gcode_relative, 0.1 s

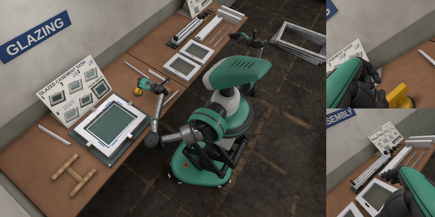R 253 -527 303, 78 35 -52, 41 -91 0, 96, tips 15 -12 123, 21 106 124, 4 106 125, -13 107 122, -28 104 102. L 599 68 119, 52 -8 -85, -85 -5 -52, 5, tips 17 -32 106, 18 -62 108, 6 -43 74, -10 -40 66, -22 -39 59. Base. Camera -5 783 1263, 27 -47 -84, -82 -57 5

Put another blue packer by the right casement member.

T2 G91 G1 X-6.1 Y-15.5 Z-2.7 A2.1 B2.7 C0.2 S5.0
